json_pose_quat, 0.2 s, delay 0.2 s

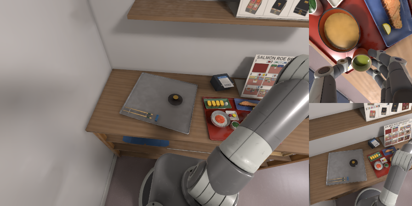R 489 -466 80, 0 0 -100, 84 -54 0, 52, tips 0 -36 176, 30 29 177, 0 39 179, -30 28 177. Base. Camera 11 170 766, 56 11 -82, 19 -98 0
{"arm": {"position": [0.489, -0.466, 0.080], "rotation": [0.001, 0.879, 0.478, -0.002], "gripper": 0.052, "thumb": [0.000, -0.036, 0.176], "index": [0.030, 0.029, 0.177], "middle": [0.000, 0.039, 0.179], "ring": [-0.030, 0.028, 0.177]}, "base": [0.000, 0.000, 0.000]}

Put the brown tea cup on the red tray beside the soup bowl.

{"arm": {"position": [0.490, -0.465, 0.073], "rotation": [0.001, 0.879, 0.478, -0.001], "gripper": 0.037, "thumb": [0.000, -0.029, 0.175], "middle": [0.000, 0.026, 0.176]}}
